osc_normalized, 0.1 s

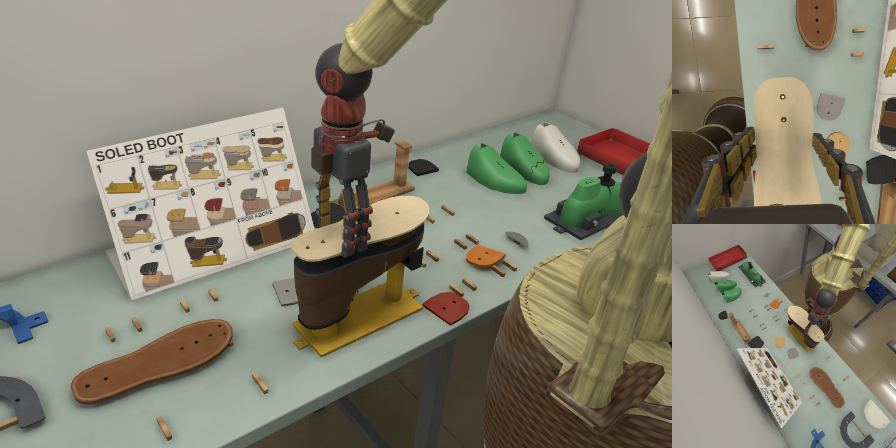R 442 219 226, -1 0 -100, 100 -4 -1, 77. Base. Camera -251 759 835, 66 -50 -56, -60 -80 2

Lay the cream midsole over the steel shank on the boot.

[0.002, -0.001, -0.030, 0.000, 0.000, 0.000, -0.02, 0.000, 0.000, 0.000]
